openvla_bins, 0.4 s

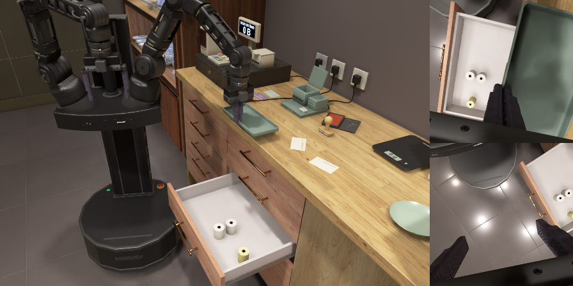R -364 -164 1144, 0 84 54, 99 -6 10, 110. L 92 -96 1350, 0 84 54, 90 -23 37, 2. Camera 1606, 0 -84 -54

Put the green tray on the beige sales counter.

128 128 128 128 128 128 255 165 112 157 128 128 128 0
